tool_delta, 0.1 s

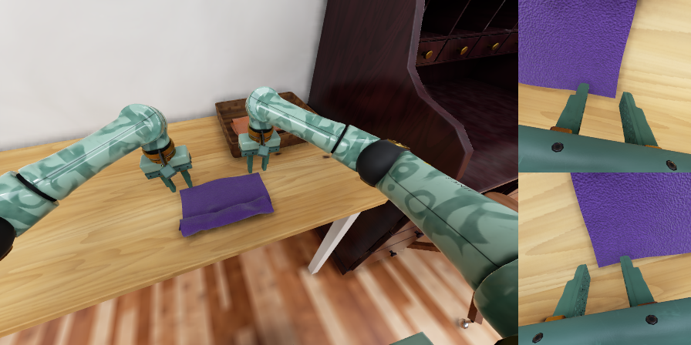R -6 418 429, -7 100 -2, -95 -7 -30, 37. L -230 419 355, 6 100 2, -95 7 -31, 37. Base. Head -14 46. Camera 1239, 0 72 70, 100 0 0

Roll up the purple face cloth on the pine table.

R500500504500500500500 L500501504500500500500 B500500500 E501500
